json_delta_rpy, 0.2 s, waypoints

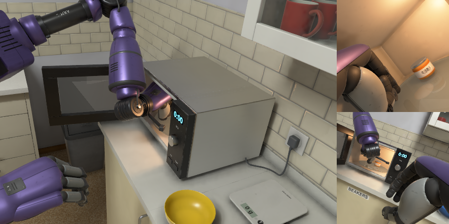R 529 76 57, 7 60 -80, 56 64 53, 29, tips 26 54 217, 36 109 219, 7 110 219, -21 110 213, -48 114 191. L 681 733 34, 17 65 -74, -23 -71 -67, 0, tips 37 -77 140, 30 -84 218, 10 -76 130, -17 -70 116, -39 -68 105. Camera 962 -443 693, -23 84 -49, 95 30 8

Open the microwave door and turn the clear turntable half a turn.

{"right": {"position": {"x": 0.0, "y": -0.1, "z": 0.0}, "thumb": {"thumb_x": 0.6, "thumb_y": -0.6, "thumb_z": 0.2}, "index": {"index_x": 0.0, "index_y": 0.2, "index_z": 0.1}, "middle": {"middle_x": 0.0, "middle_y": -0.1, "middle_z": -0.1}, "ring": {"ring_x": 0.0, "ring_y": -0.8, "ring_z": 0.2}, "little": {"little_x": -0.3, "little_y": 0.4, "little_z": 0.1}}, "left": {"position": {"x": 0.6, "y": 1.0, "z": -6.2}, "thumb": {"thumb_x": 0.0, "thumb_y": 0.0, "thumb_z": -0.4}, "index": {"index_x": 0.3, "index_y": -0.4, "index_z": 0.2}, "middle": {"middle_x": 0.0, "middle_y": 0.0, "middle_z": -0.1}, "ring": {"ring_x": 0.0, "ring_y": 0.0, "ring_z": -0.1}, "little": {"little_x": 0.1, "little_y": 0.4, "little_z": -0.1}}}
